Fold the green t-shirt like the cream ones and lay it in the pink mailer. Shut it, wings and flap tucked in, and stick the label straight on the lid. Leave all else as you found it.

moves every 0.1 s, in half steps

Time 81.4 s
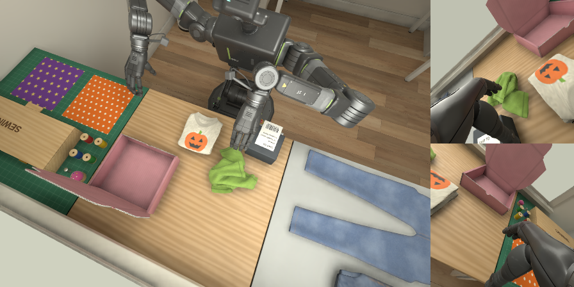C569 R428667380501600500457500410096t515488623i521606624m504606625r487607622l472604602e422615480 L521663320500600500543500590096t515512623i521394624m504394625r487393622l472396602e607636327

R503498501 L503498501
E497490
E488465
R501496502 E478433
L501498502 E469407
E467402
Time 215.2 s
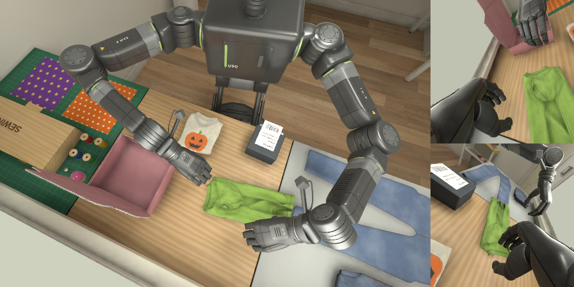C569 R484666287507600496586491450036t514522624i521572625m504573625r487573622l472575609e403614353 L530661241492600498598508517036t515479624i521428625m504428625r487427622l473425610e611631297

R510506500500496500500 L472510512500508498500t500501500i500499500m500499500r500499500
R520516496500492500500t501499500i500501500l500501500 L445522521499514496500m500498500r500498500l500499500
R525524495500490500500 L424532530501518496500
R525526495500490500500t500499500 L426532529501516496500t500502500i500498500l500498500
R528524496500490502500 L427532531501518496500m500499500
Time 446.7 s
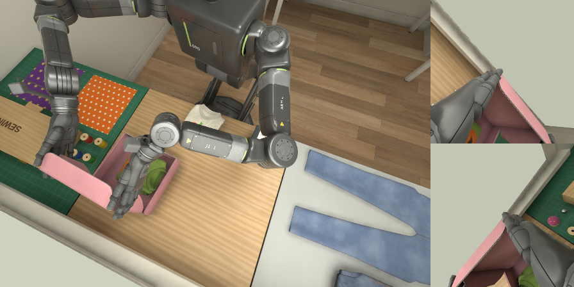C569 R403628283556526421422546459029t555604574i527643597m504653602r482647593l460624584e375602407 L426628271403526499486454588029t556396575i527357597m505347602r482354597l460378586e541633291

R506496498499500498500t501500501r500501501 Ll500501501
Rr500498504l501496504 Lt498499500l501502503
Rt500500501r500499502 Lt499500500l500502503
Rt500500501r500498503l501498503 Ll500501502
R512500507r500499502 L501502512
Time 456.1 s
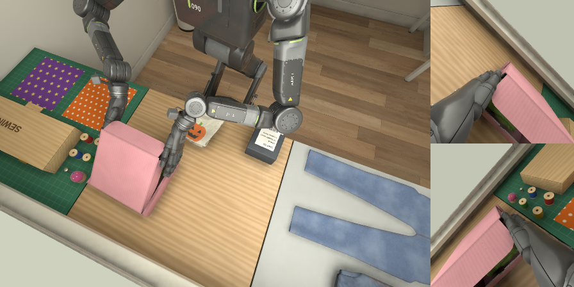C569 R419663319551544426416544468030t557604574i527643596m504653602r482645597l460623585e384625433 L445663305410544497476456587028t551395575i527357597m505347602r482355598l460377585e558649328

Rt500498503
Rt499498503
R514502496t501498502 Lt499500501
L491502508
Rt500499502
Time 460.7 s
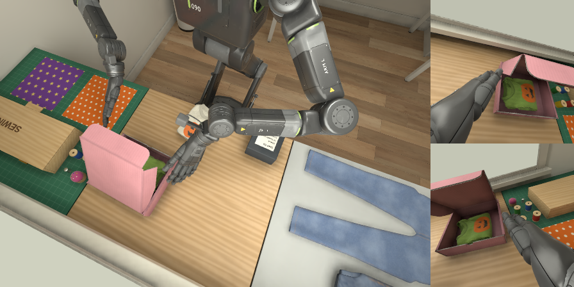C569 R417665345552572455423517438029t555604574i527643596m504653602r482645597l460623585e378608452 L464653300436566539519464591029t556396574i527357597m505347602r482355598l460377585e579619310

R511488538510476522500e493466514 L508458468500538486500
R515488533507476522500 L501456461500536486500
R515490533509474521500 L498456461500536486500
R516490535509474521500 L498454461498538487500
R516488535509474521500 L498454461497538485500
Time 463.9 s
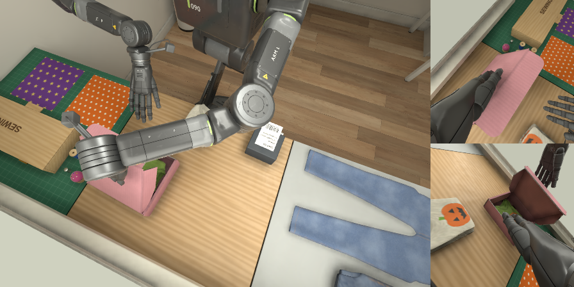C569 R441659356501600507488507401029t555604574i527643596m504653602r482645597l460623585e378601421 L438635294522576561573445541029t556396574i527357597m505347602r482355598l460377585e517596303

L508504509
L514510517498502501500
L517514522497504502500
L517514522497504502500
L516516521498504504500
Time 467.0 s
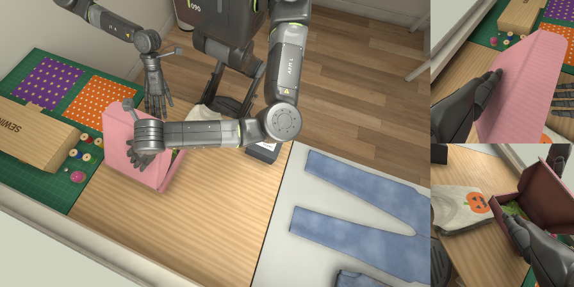C569 R447674365500600507501507400029t555604574i527643596m504653602r482645597l460623585e379610425 L448654307521585548584459537028t556396574i527357598m504349605r482355598l460377585e537610301

R513548501e513532494
R510542501e511526498 Lm500498496
R503534498e507518500 Li500502502m500499499
R499526496e506512501 Li499501502m500500501
R497524495e504510499 Lm500501502
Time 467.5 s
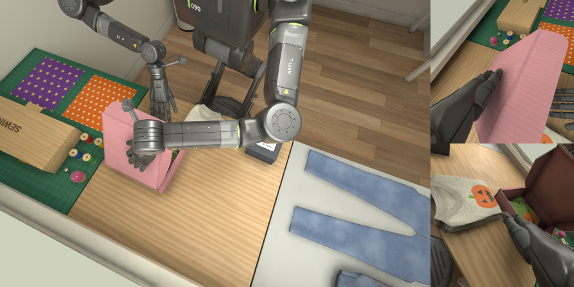C569 R449684364500600507501507400029t555604574i527643596m504653602r482645597l460623585e381615424 L448654307521585548583458536029t556396574i527357597m504346601r482355598l460377585e537610301

R499516498 Li499502503
Li500500501
hold
hold
R496498491 L498498494i501500500
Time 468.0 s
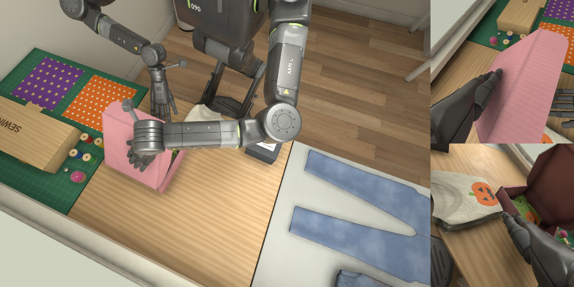C569 R448687364500600507501507400029t555604574i527643596m504653602r482645597l460623585e382616424 L448654307521585548583458536030t556396574i526356597m504347602r482355598l460377585e537610301

R489498481 L496496486i500501501
R487496473 L494496480
R487498473 L495496482i500501500
R489498476 L496500486
R490498478r498502498 L496502491i502500499
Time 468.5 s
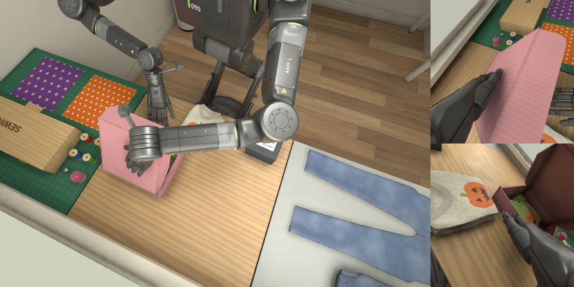C569 R446686359500600507501507400029t555604574i527643596m504653602r483644599l460623585e381615423 L447654303521585549583458537029t556396574i525357598m504347602r482355598l460377585e534609301

R491498479 L496506493i503500499
R491498479r498503497 L497506495i503500499
R488500479r497502497 L496508493i503500499
R487500477m500501499 L497510492i504500499
R486500476r496505494 L497512492501504497500i504501500
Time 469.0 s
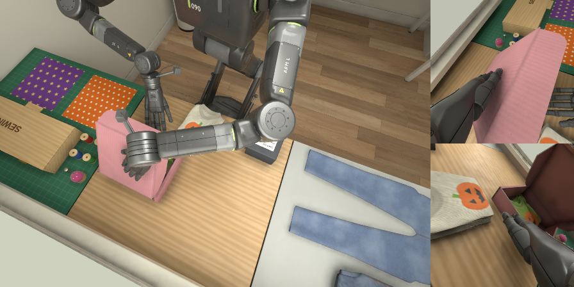C569 R444686354500600506502506400029t555604574i527643596m505653603r484643600l460623585e382614421 L445654299520585548583460537030t556396574i525355595m504346601r482355598l460377585e533609301

R487498477r496504495e499488484 L498512494i504500499
R491498482 L500512500i504500498
Rr495503495 Lt499501502i504499497m500501502
Rm499502498r494505493 Li504500497
R497500495r494505494 Li504499497m500502503
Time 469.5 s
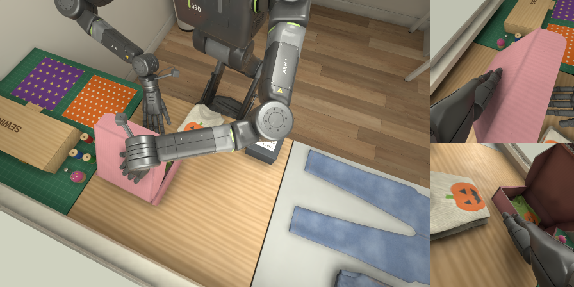C569 R442686352500600506502506400029t555604574i527643596m505652603r484642600l460623585e381613419 L444655298519586548584460538031t556396573i527353593m504345600r482355598l460377585e532609302

Rm499503497r494506493 Li504499495m500501501
Rr494506493 Lt499501503i502499497
Rr494505494 Li499501501
Rm499500500r494505494 Lt500502504i497502505m501503504
Rm499499500r493505493 L504506507i497503505m502504505
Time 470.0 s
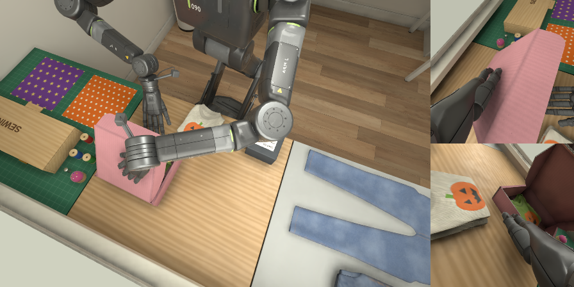C569 R442687352500600507502507400030t555604574i527643596m504654602r483644599l460623585e381613419 L444655298520585548584460537031t555395573i529353591m503344599r482355598l460377585e531609302

Lt501503504i497502504m502505506
Rm500501498 Lt501503504i498502504
Rm501501499 L504506507i498502503m502505505
R499498498r493506492 L504500502i498504505m503505505
R498496501 L503492498i498505505m503504504
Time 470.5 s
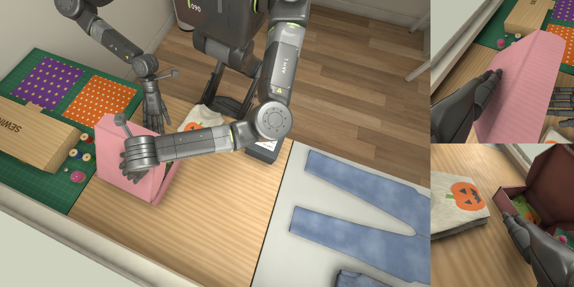C569 R442687352500600506502506400029t555604574i527643596m504654601r482644598l460623585e381613419 L444655297520586548584460537031t555396575i527355594m503346601r482355598l460377585e531609302

R499496503 L501486494i499504505m503504504
R502494503r496505492 L498482494i500504505
R505492504r497505493 L497478492t501500500m502503503
R496490508498498501500 L498480487501504504500t500499498m501501501
R464484522498488501500r499501498 L501484468503504515500t500498497i501499499m499497498
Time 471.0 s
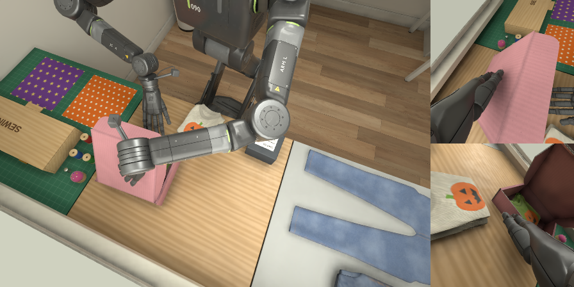C569 R442686353500600507502507400029t555604574i527643596m505654602r476650590l460623585e381612420 L443651295521585548584459535028t556397577i526359600m506351606r482355598l460377585e529607301

R432476535498480501500r504498504 L504492452504504524500i501498497m498496497
R415470542499476498500r506496506 L505496442506504530500i501498497m498498497
R415468542499474498500r506496506e474422587 L504496445507506532500m499499498
R412468541499474498500r503498502e482420582 L505496442507506532500t501500500i500499499m500498497
R416468539499474498500r501501498e491428573 L504496445507506532500m500497497
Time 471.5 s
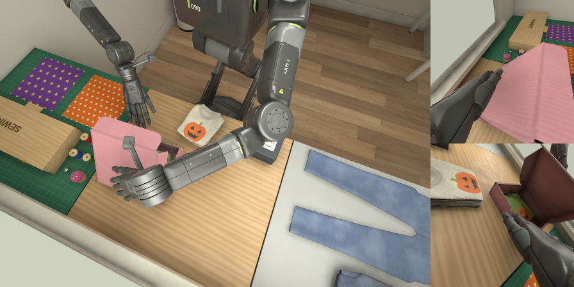C569 R425680361499600505519505402029t555604574i527643596m505654602r482644599l460623585e375597439 L443650283505586551592476531028t556396574i527357597m504349605r482355598l460377585e532609302

R416470539500476500500r500502497 L504496445507504532500
R420472534500476500500e502454561 L503496450504504528500
R421476512500472500500e502468535 L502496470502502518500t499500500m500499498
R420478488499470498500e501488509 L502498489m500500499
R419480472497468499500r500503497e499504491 Lm500501500
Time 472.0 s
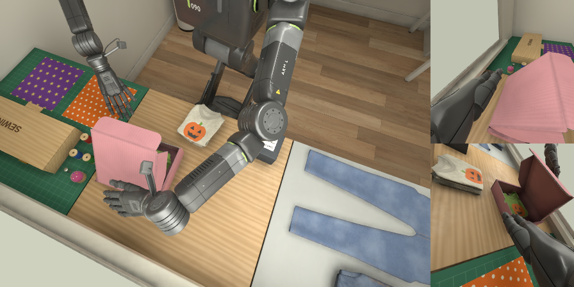C569 R402673366499600504541504409029t555604574i527643596m505654602r482643601l460623585e375586451 L443650273489583555596495527030t556396574i527357597m504346601r482355598l460377585e529610303

R416480472499466498500 Lm500501501
R415480470497464499500r500503497
R419476468496466498500r500502497
R433472453497472499500
R449464433497478499500
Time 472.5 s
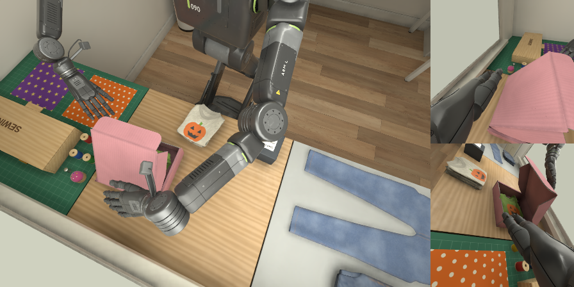C569 R382668358500600501564501423029t555604574i527643596m505654602r483644599l460623585e374590444 L443650272489583555596494527030t556396574i527357597m504347602r482355598l460377585e529611303

R460460421500480500500r500501498
R462458417500482500500r500501498e507502402
R459458417498484501500r500502497e512500396
R461460420498484501500r500503497e521496395
R475472447
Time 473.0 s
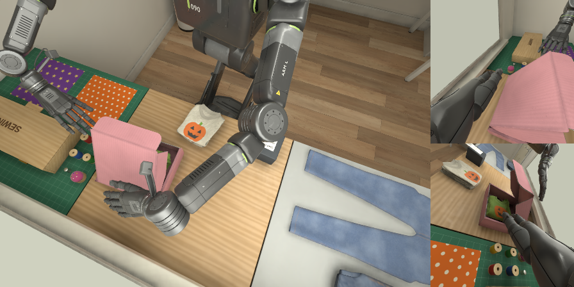C569 R372660340501600500574499433029t555604574i527643596m505654602r483643601l460623585e376591421 L443650272489583555596494527030t556396574i527357597m504347602r482355598l460377585e529611303

hold
Rr499502497
R502498503r500501499
R501498502r500499500
hold
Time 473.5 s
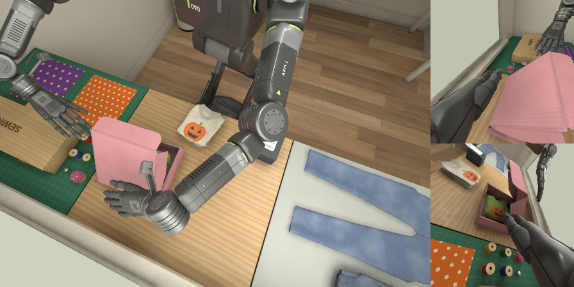C569 R370658335500600500576500435029t555604574i527643596m505654602r482646597l460623585e377590417 L443650272489583555596494527030t556396574i527357597m504347602r482355598l460377585e529611303

Rr500499501 Lt502501501i500501502
Lt517516510i498508509m500505505r500501501
Lt522544528i497518517m500518515r502509509l502502504
Lt503573543i495532523m500531518r503521517l505508510
Lt461590541i496524516m500532515r504527519l509514514
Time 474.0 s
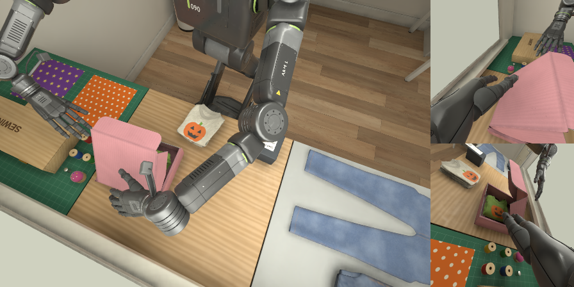C569 R370658335500600500576500435029t555604574i527643596m505654602r482645597l460623585e377590417 L443650272489583555596494527044t576422592i525369610m504358612r483361603l461378587e529611303

Lt441576523i498516509m500525510r503521512l510515513
Lt452544506i499509504m500517505r502516507
Lt476520497r501511504l503505504
Lt491507498
R503500498500498500500 L503500505t497501499i500503501m500504499r500506501l501503502
